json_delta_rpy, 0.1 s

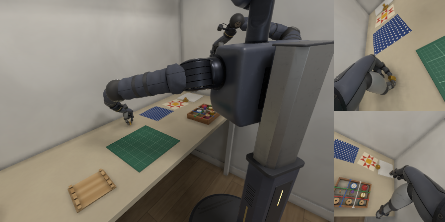R 478 -149 401, 0 0 -100, 98 19 0, 96, tips 15 -12 123, 21 106 124, 4 106 125, -13 107 122, -28 104 102. L 587 453 21, 0 0 -100, -64 77 0, 3, tips 15 -35 124, 15 -61 125, 7 -44 72, -10 -40 63, -21 -39 57. Base. Camera -426 489 542, 87 -27 -42, -32 -95 -6

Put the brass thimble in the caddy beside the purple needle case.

{"left": {"position": {"x": -1.7, "y": -4.1, "z": 16.7}, "grip": 0.00, "little": {"little_x": -0.5, "little_y": 1.0, "little_z": -0.5}}}
